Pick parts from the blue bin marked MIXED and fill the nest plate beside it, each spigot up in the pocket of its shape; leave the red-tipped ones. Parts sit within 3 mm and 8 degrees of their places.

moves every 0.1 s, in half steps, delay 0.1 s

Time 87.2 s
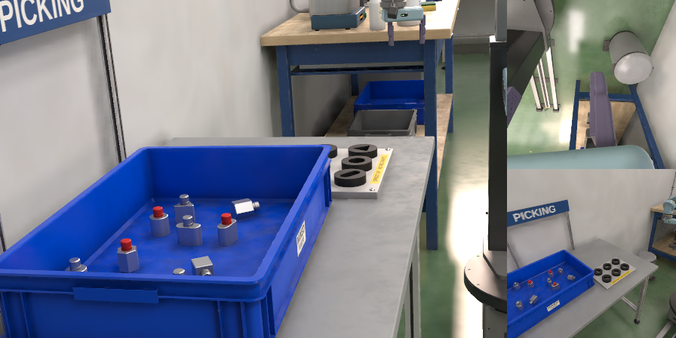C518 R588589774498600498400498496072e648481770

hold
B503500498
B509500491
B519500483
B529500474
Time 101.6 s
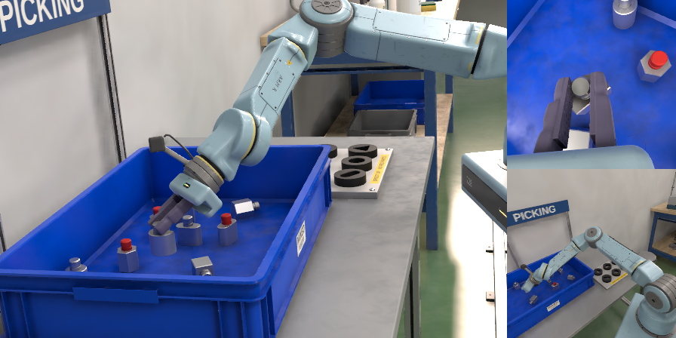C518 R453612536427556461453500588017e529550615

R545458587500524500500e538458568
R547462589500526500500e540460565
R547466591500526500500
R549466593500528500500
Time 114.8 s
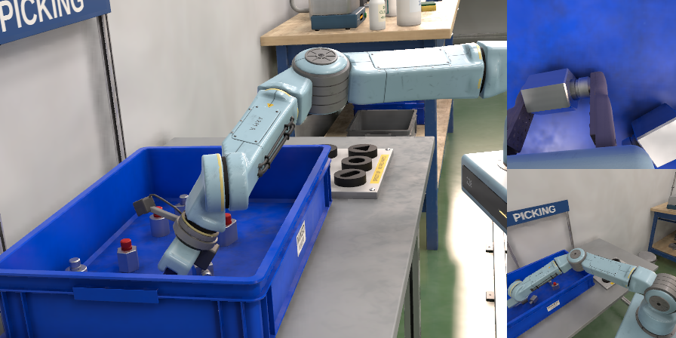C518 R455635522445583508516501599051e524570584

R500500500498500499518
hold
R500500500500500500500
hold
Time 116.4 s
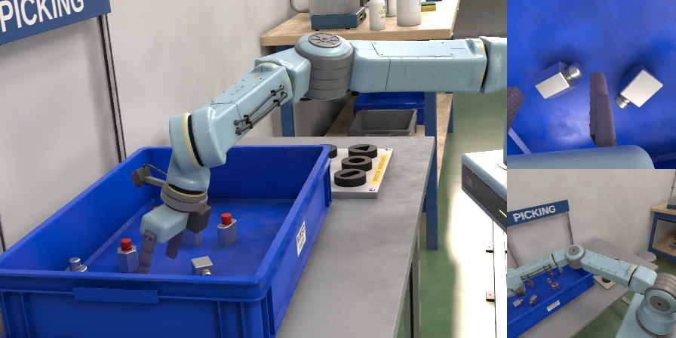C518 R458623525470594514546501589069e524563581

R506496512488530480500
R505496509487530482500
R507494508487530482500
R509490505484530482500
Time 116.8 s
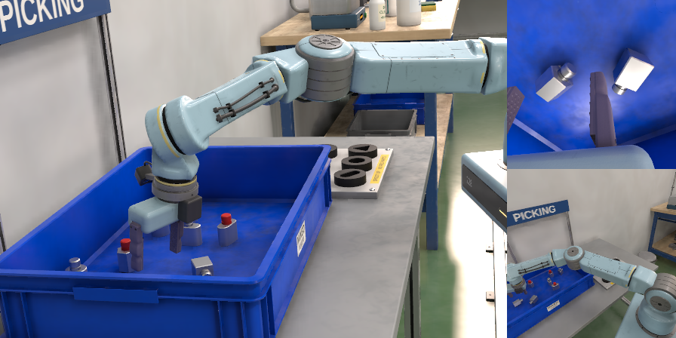C518 R459622528487599510565501576069e525563579

R509490502482530483500
R506488505483530486500
R508490503483528486500
R506490505480530487500
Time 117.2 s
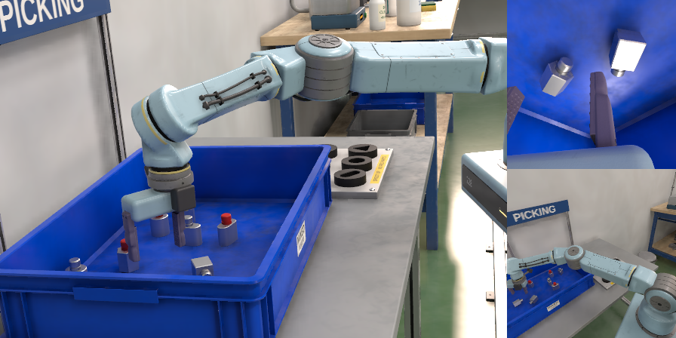C518 R461620528500600499581501559069e525563580

R505494504480530487500
R505496504479530488500
R504502501477530490500
R501510498479530491500e499520540
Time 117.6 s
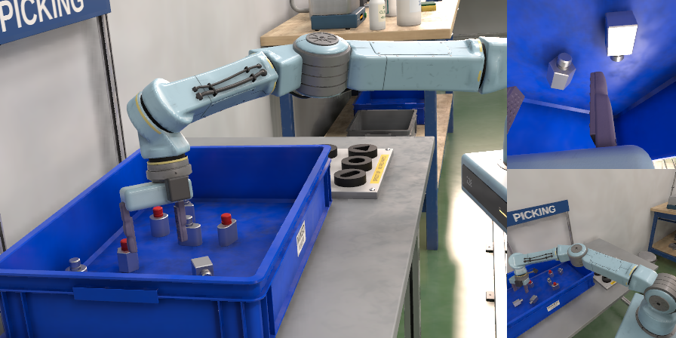C518 R462618529507598483592501539069e524563586

R498514493478528493500
R498514493477530494500
R497512495478530495500
R495512493477530497500
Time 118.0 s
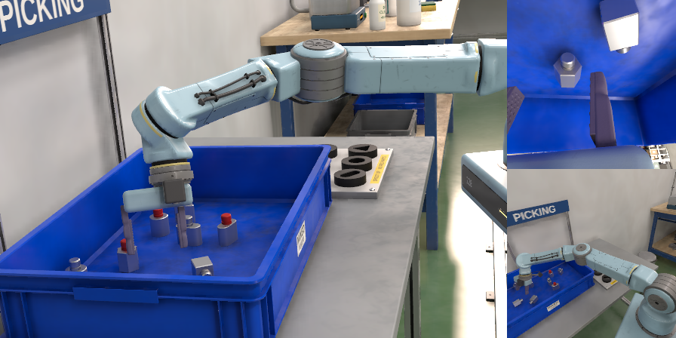C518 R462621528506594465598501517069e524567594

R495514491476528498500
R496516492476528498500
R495514493480526499500
R495512493483524502500
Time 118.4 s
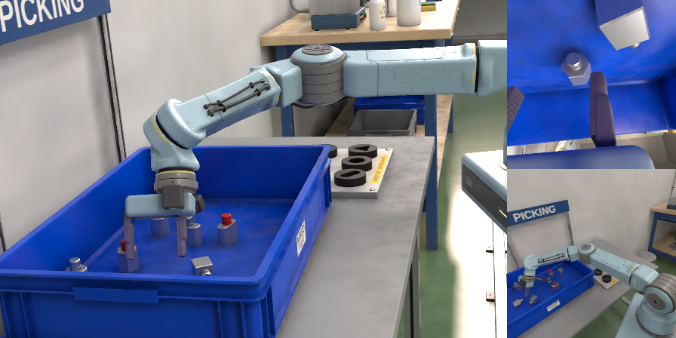C518 R461624526498586449600500496069e524571603

R497510495486518502500
R497510498489512501500
hold
hold
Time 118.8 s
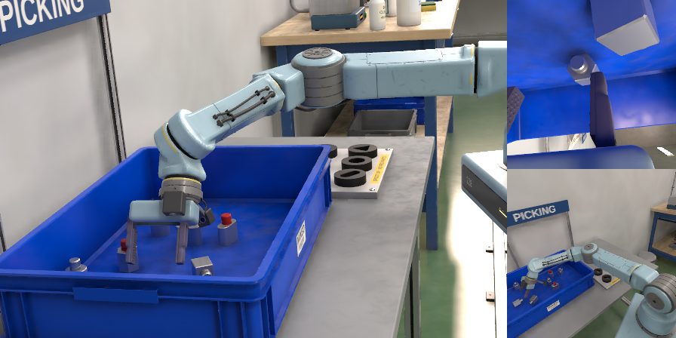C518 R461626525490581442599500484069e525573609

hold
hold
R496514486
R490528474500498500500
R491532473
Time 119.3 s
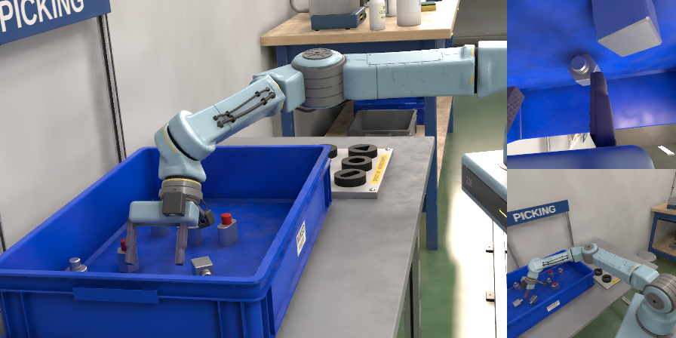C518 R460627524490581442599501484069e525574608

R492526481
R494518488
R496514489
hold
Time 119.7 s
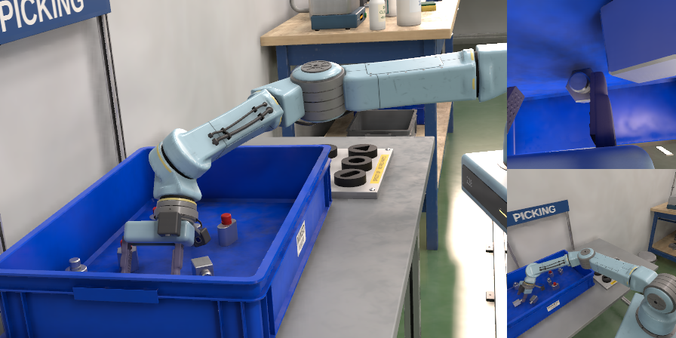C518 R458633519491581442599500485069e524578601

hold
hold
R500500500500500500460
R500500500500500500460
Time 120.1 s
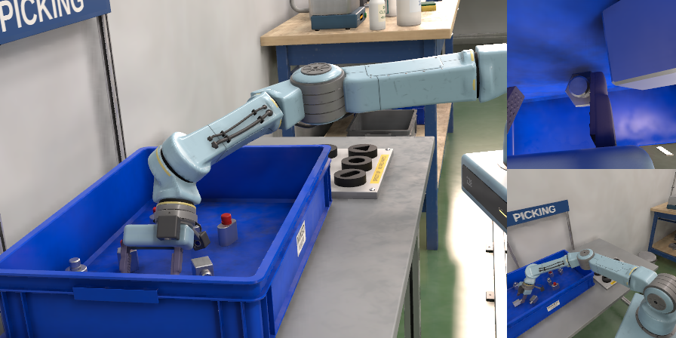C518 R458634519491581442599500485069e524579601

R500500500500500500460
R500500500500500500460
R500500500500500500460e498510499
R500500500500500500472e498510499
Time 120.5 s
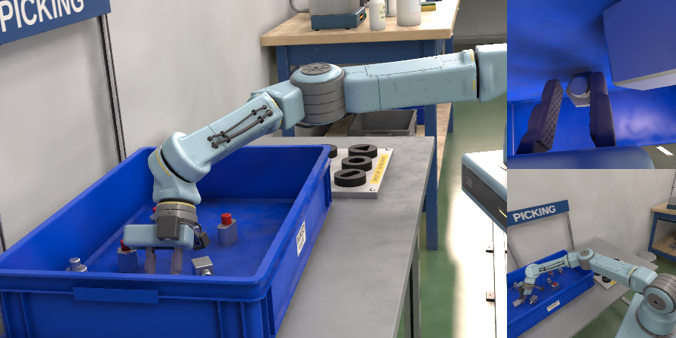C518 R458634519491581442599500485021e524579601

Re498502499
hold
hold
hold
R502482504503498500500
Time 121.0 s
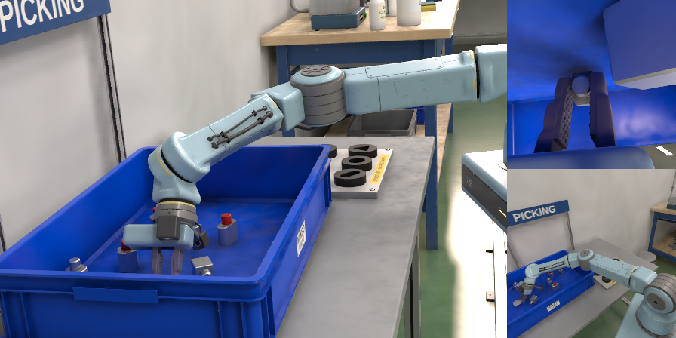C518 R458634519491581442599500485017e524580601

R505460509506498499500
R510436526510496497500
R517424547515494497500
R526422567517492498500
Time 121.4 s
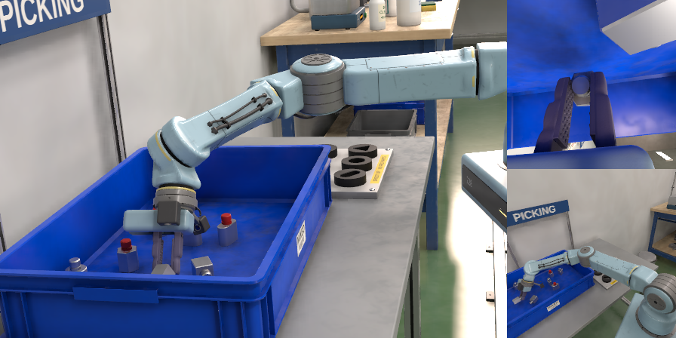C518 R459626521492584446599500486017e524573602

R533430577520492498500e515432555
R535440587522490497500e521440560
R536448590522490497500
R538454594524488499500
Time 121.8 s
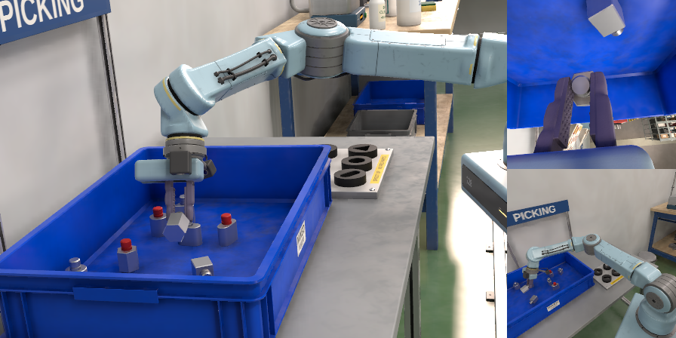C518 R466611537496591458600501492017e527558614

R539458595524488499500
R541462596527488498500e534444550
R541466599527488498500e535446549
R541468599528488500500e539446547
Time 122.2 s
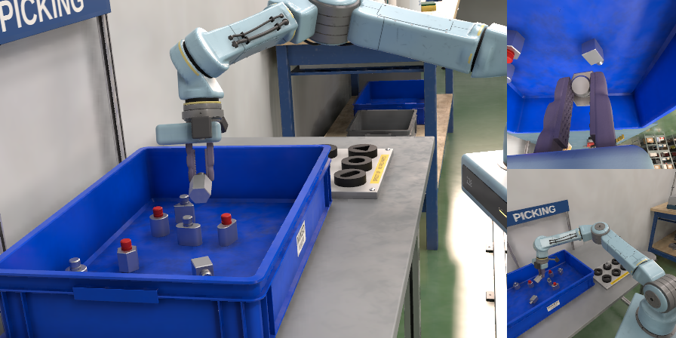C518 R474602557499597475600501501017e534545625

R541470599529488502500e542444544
R541474599529488502500e546446542
R541474599529488502500e547450540
R544478599529488502500e550452540
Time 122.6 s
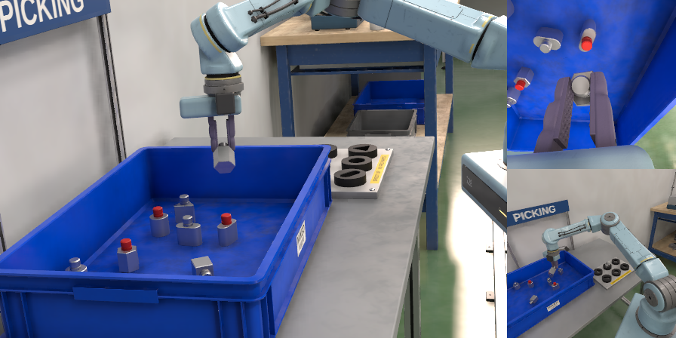C518 R483596579499600495600501510017e543533635

R547480599529488502500e553454540
R547484599530488504500e556458539
R547486599529488505500e557462538
R546490596529486505500e558466539
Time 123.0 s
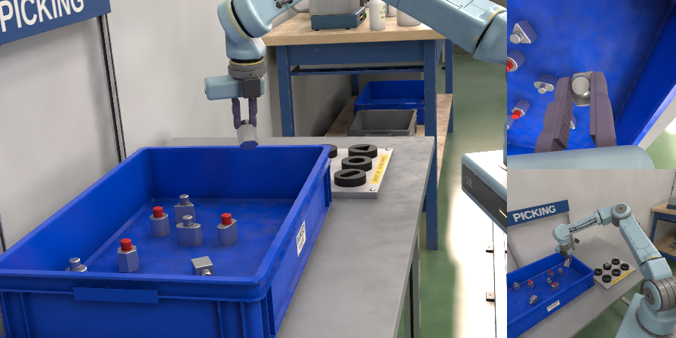C518 R493591600496599517598500519017e555523644

R549494596528486507500e560470540
R549500596528488507500e562478541
R548502597529488508500e563484543
R549506596527488508500e562492544
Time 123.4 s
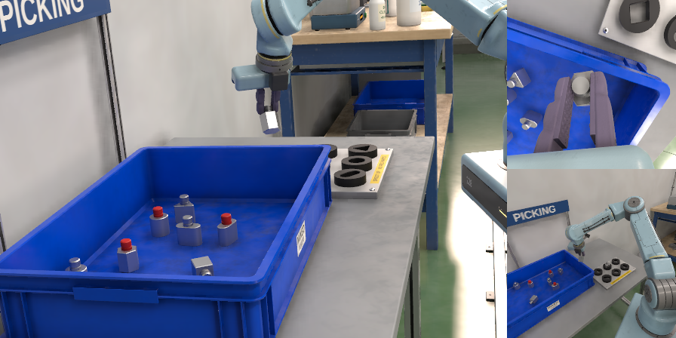C518 R504590621489593536596500529017e568517653

R548510597527488508500e562496547
R546514596525490510500e562506547
R545518597525490510500e565514550
R545522597524490509500e566522552
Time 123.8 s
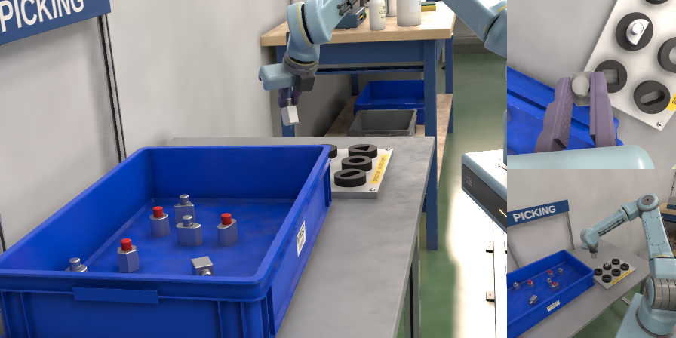C518 R514592641479583552593500537017e582517663

R544524596521490509500e567532554
R540530594521490509500e569542555
R540538594521490509500e570554556
R538546587518492509500e566566555
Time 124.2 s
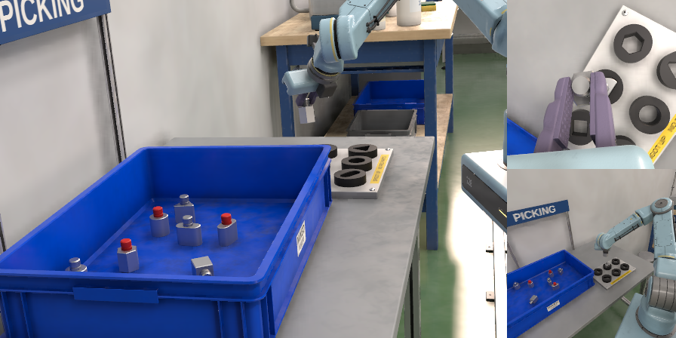C518 R523598662469572563590500544017e596524674

R534552579515492510500e561572549
R525558558512494507500e544570541
R515554535511496506500e525562530
R506542518508496503500e506550518
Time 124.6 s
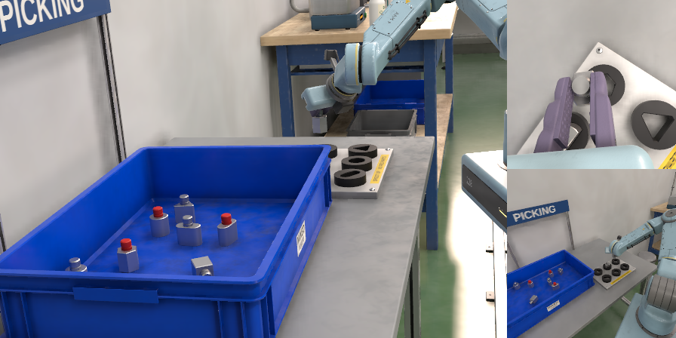C518 R531609678461562568587500549017e609538685

R502528507504498501500e500532510
R500514500e496516505
Re499504502
R500498500
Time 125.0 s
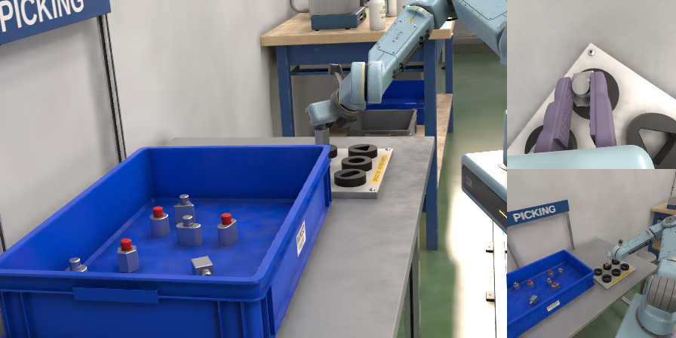C518 R531615680459559570586500550017e610546687

hold
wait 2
R500502500
R500508500
R500510500
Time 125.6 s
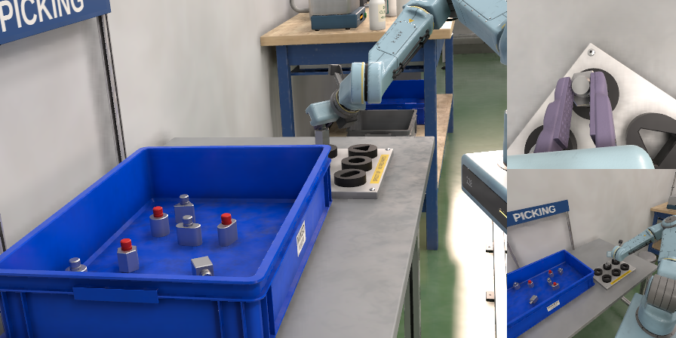C518 R531616680459559570586500550017e610546687

R500510500499498502500
R500510500
R500512500500500500500
R500512500
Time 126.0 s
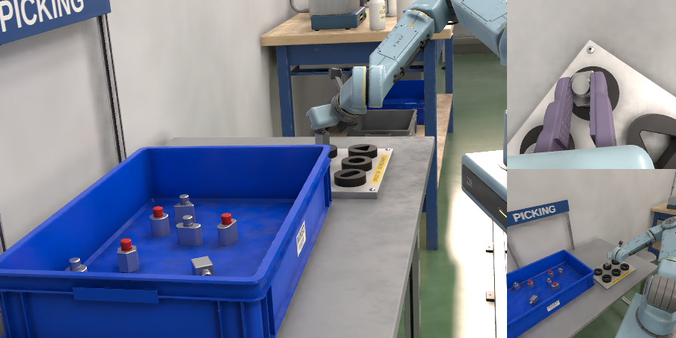C518 R531618681458559569586500551017e610548688

R501510498
R500512500
R500510500
R500510500
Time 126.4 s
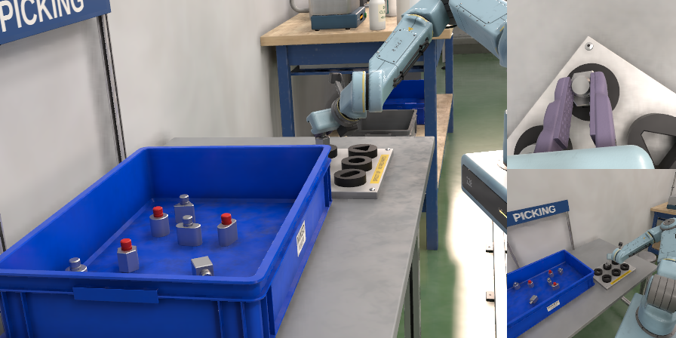C518 R532620680459559570586500551017e609550688

R500510500
R500510500
R500508500
hold
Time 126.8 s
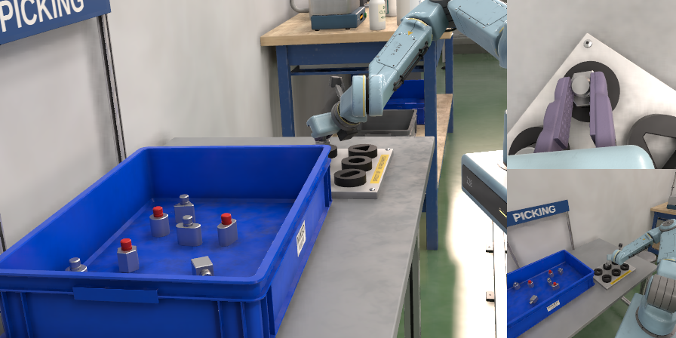C518 R531622680459558570586500551017e608552689

hold
R500500500500500500500
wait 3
R500500500500500500518
hold
hold
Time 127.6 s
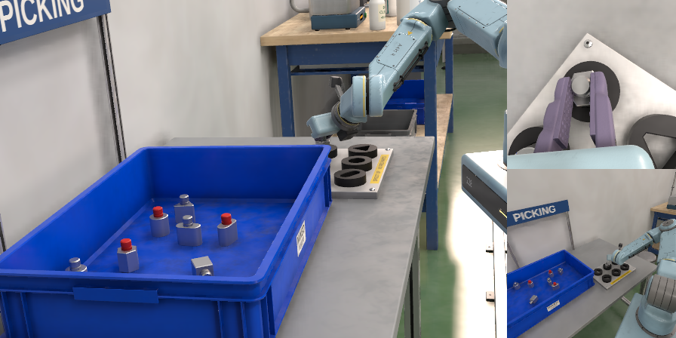C518 R531622680459558570586500551020e608552688

hold
hold
hold
R506484499
R509468495
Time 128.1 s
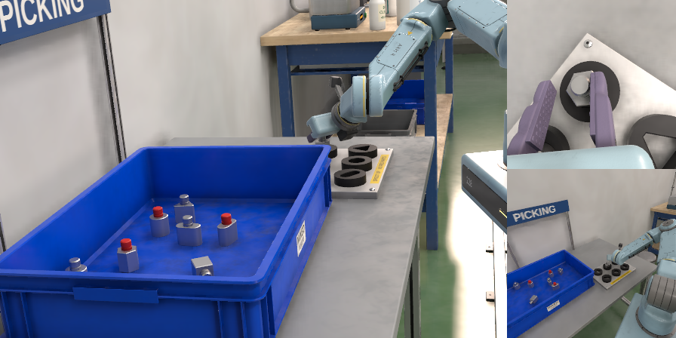C518 R531622680459558570586500551035e608552689

R502458481
R486458463497498500500e480460484
R465460439498494499500e451464479
R452464419498492499500e425464469
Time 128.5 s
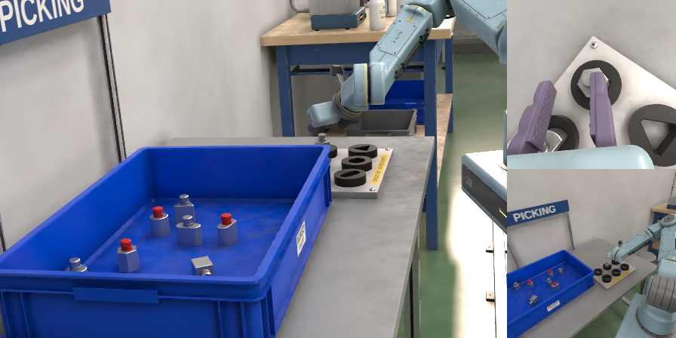C518 R531614676458559569586501552035e607544686

R443468408498490499500e415466463
R441472407497486498500e417472460
R440476409497484498500e421476458
R440476409497484498500e427482457
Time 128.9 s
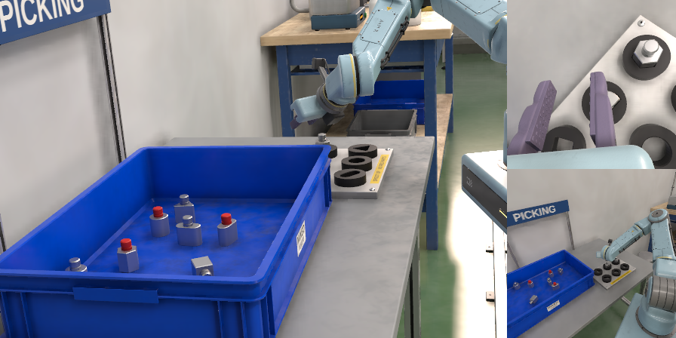C518 R520607658453560565581500558035e590537679

R441476407497484498500e431486455
R440476406497484498500e432488454
R441476404497482498500e435490453
R444476407497482498500e439494451
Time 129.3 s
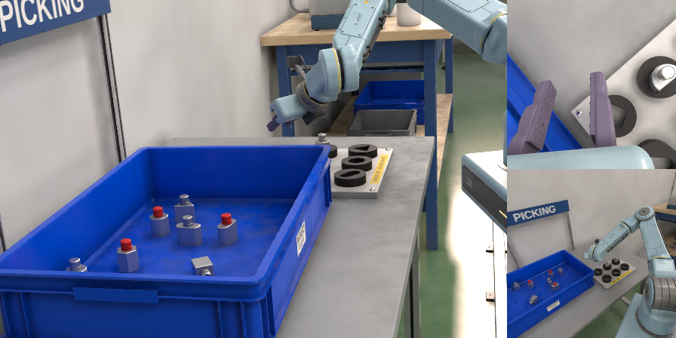C518 R506602638447563557574500568035e574533669

R446486404497482498500e439504454
R447500399495480496500e436514452
R448512402497480498500e435526450
R448520405497482498500e434534448
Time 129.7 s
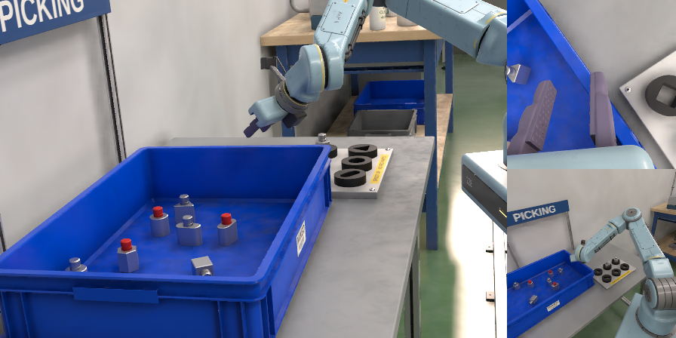C518 R494600617441565548563500577035e560534658

R444524407497484498500e436540446
R442524405497484498500e438544446
R443526408497484498500e442548444
R443528411498484499500e446546439
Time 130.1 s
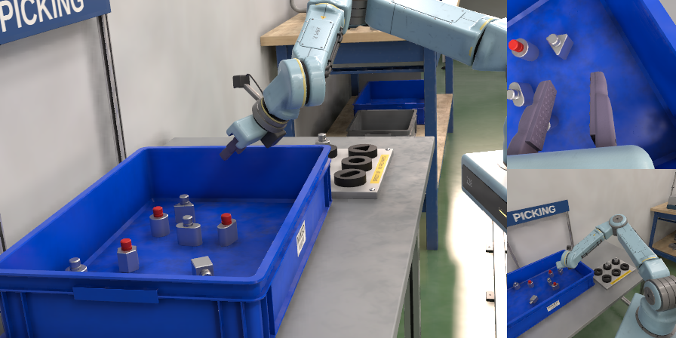C518 R482604596437567539553500585035e546542646

R443530411498486499500e448548433
R445534415500488497500e454550435
R456534434498492499500e466544447
R466532453498494499500e476536460
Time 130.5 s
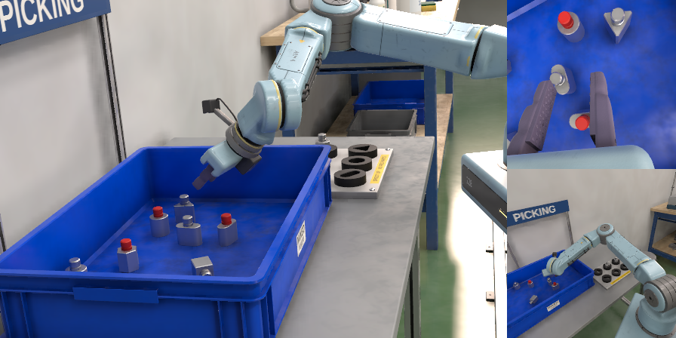C518 R470611577435569532545500589035e535552632

R482524475e486526479
R492516491
R497506500
hold
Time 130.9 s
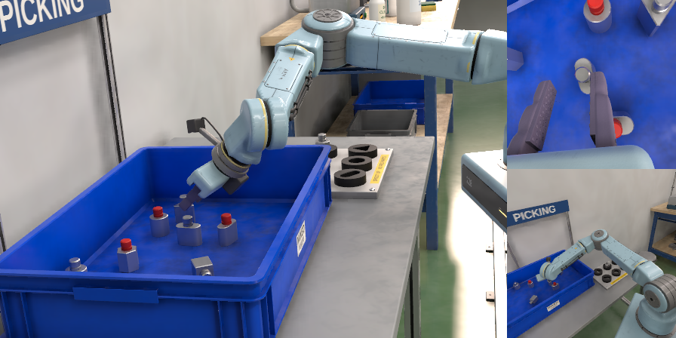C518 R465616571435570530542500591035e531558626

hold
R500500500
R497504500
R493518502
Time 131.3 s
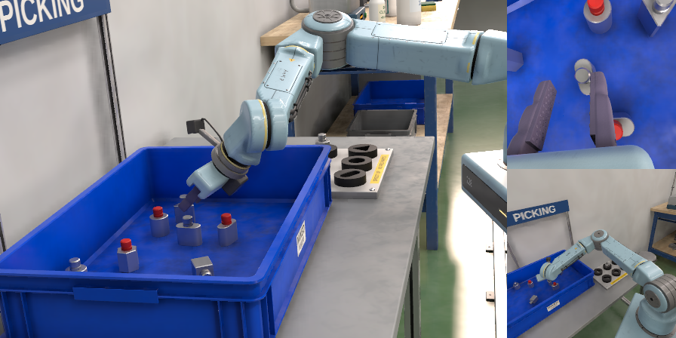C518 R465617571435570530542500591035e531558626

R488532503
R486534502
R487530500e495528496
R493522499e495528496
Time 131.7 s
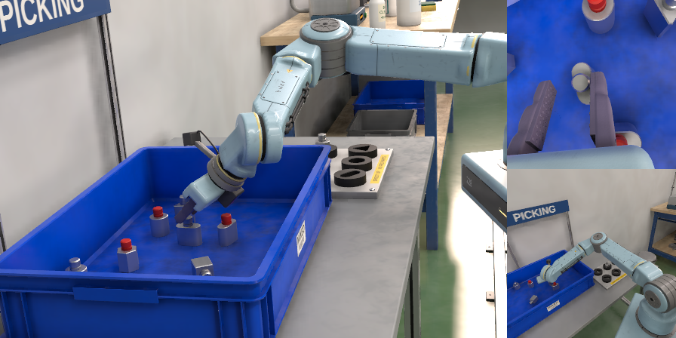C518 R462623571435570530542500591035e530562625

R496516499e498514499
Re500504500
hold
R500500500
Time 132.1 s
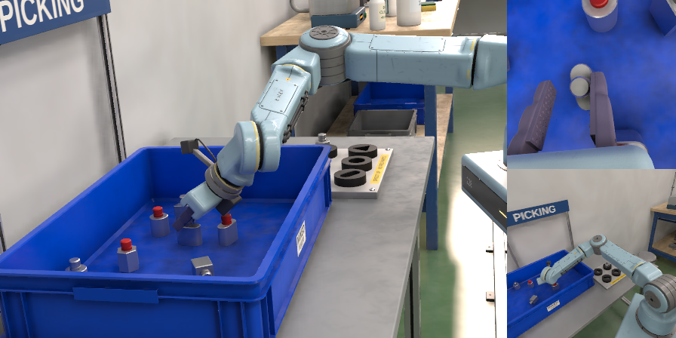C518 R461625571435570530542500591035e530566625

hold
R500500500500500500465
R500500500
hold
hold
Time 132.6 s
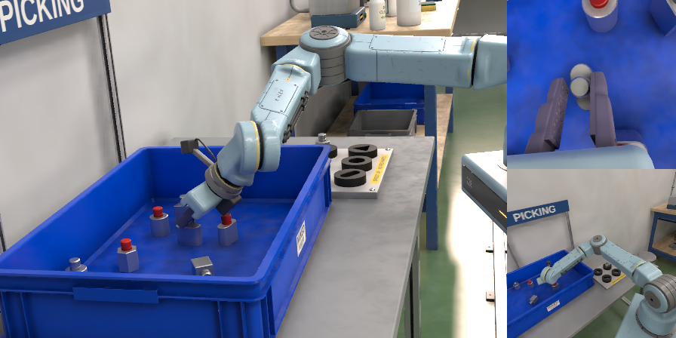C518 R461625571435570530542500591017e530566625

hold
hold
hold
hold
R502484501500498500500
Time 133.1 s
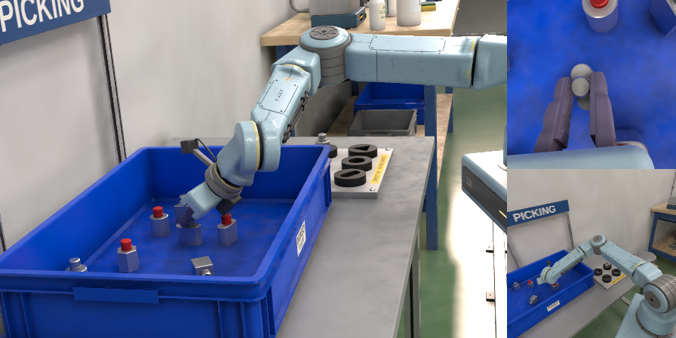C518 R461625571435570530542500591017e530566625

R505464507500496500500
R517440521502490501500e520460539
R530426537500486500500e533454562
R541424551500484500500
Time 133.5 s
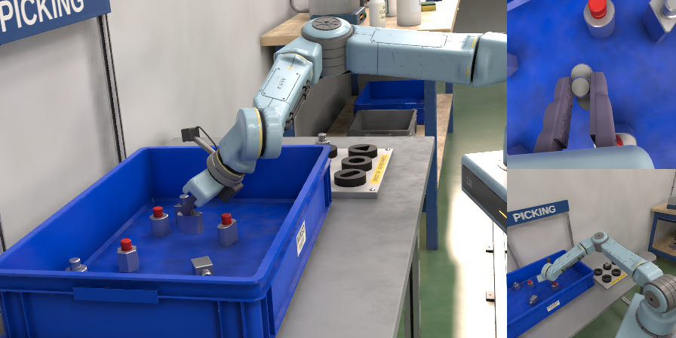C518 R463619573434570528539500592017e532561629

R548432559500482500500
R554440564500478500500e568462595
R559446567500478500500e577474600
R561452571500476500500e583482595
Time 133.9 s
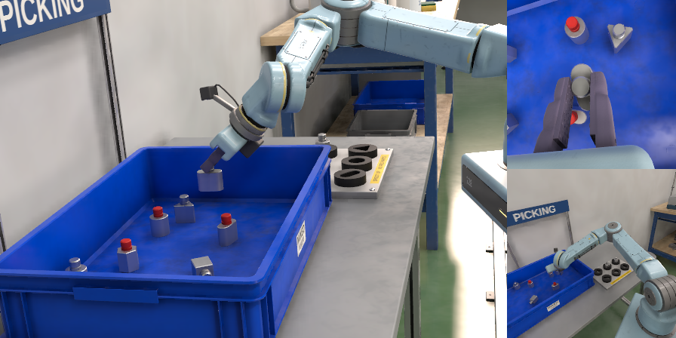C518 R473604585430570518525500597017e544550647

R562458570500474500500e593488595
R565464572500474500500e602498594
R568468572500474500500e608506589
R572472570500474500500e616514585
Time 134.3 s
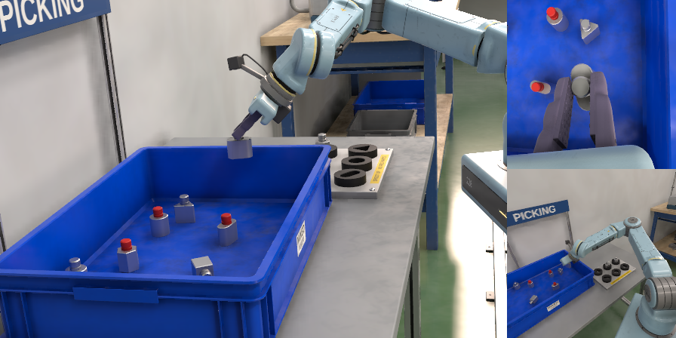C518 R487594600428569505507500600017e564547667

R575478570500474500500e621518573
R577486567500474500500e626528567
R580496566499474502500
R584508562499474502500e632548549
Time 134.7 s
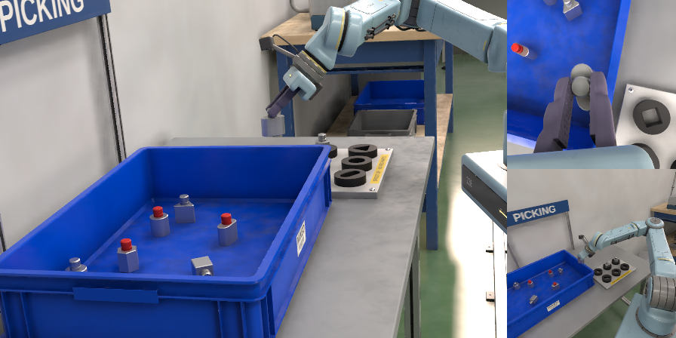C518 R503589614429569491488500599017e589551683

R587520554500474500500e629550537
R586536546500476500500e624562527
R584550536500478500500e616574518
R577566526500480500500e599584507
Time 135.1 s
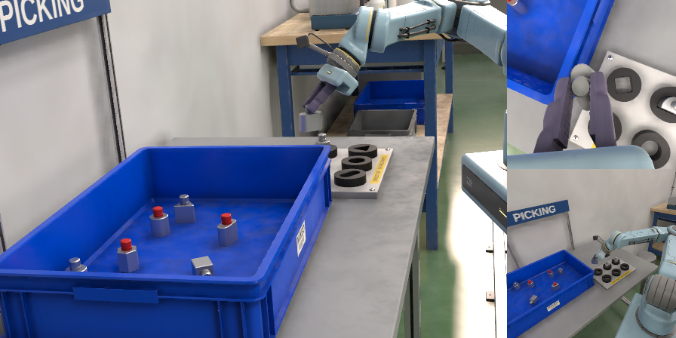C518 R522593626431569478469500595017e617562691

R566574517500482500500e587584500
R546572506498486499500e562578496
R529564502498490499500e535564492
R514548501501494498500e519546495
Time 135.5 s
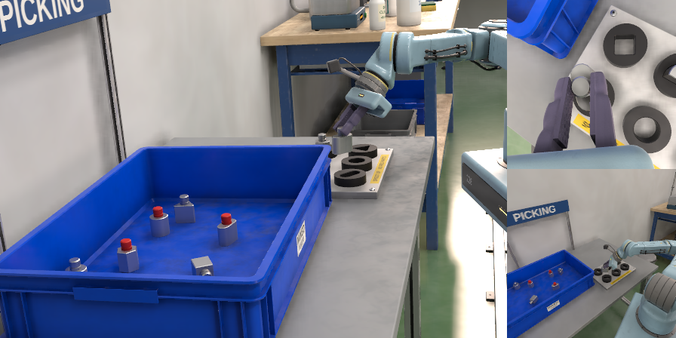C518 R536608629434568468457500590017e636580692

R507530501501496498500
R503516500
hold
hold
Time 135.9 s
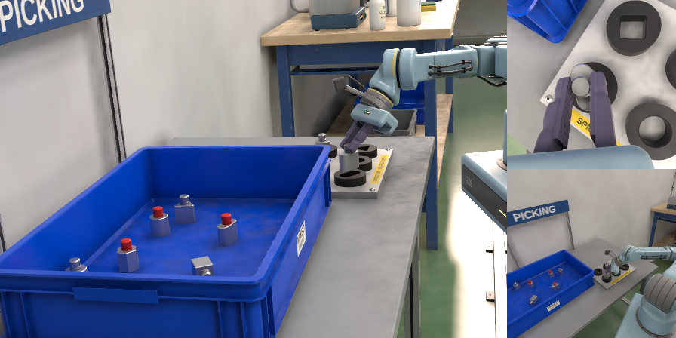C518 R538616629436569466453500588017e638587691

hold
R501502498
R501506498
R501510498500498500500
R501510498
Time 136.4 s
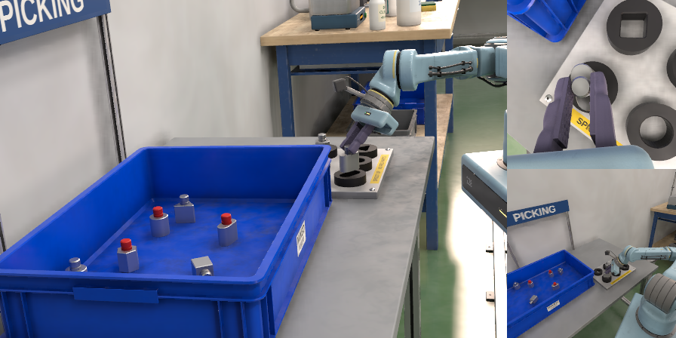C518 R538616629436569466453500588017e638588691

R501510498
R500510500
R500510500
R500510500e502520497
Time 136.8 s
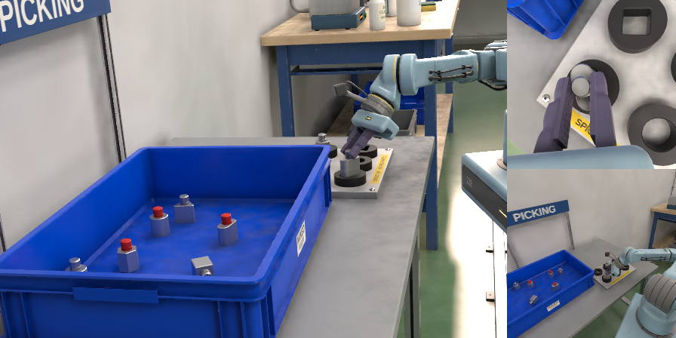C518 R538619629437569466453500588017e639590690

R500510500e502522497
R500510500e500514497
R500512500e500510497
R500510500e506510499
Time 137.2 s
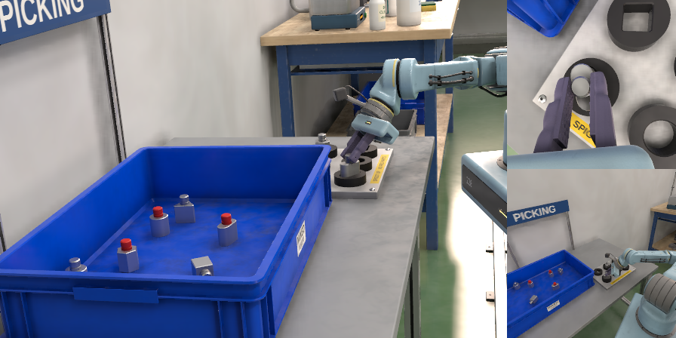C518 R538621629437569466453500588017e639593690

R500508500e506510499
R500506500e503506500
Re500502500
hold
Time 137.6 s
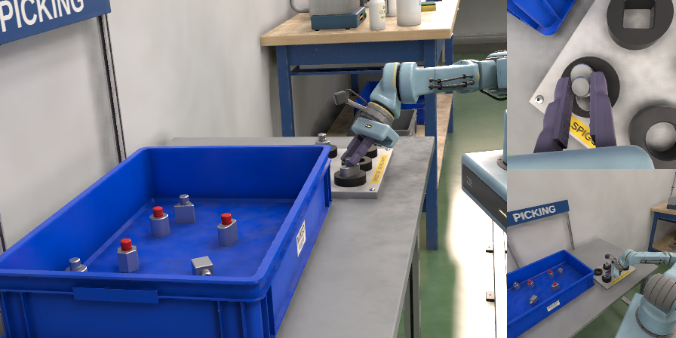C518 R538622629436569465453500588017e639595689

hold
R500500500
hold
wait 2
R500500500500500500518
